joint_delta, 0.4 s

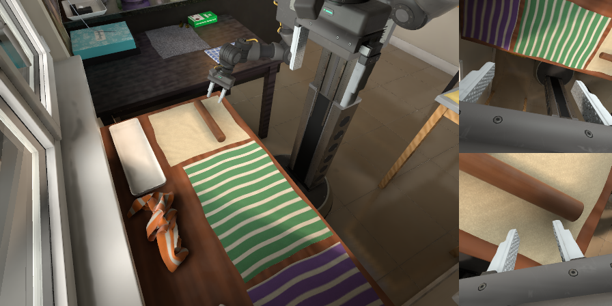R joints -19 -6 17 124 -38 -78 -14, 358 -275 875, 42 0 -91, 52 -82 24, 49. L joints 151 37 -137 103 -77 43 141, 474 363 1369, 0 0 -100, 0 -100 0, 110. Torso joints 900. Camera 783 602 1606, -32 -57 -76, -86 51 -1

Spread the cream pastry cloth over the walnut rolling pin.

R452532473495585564581497 L500500500500500500499500
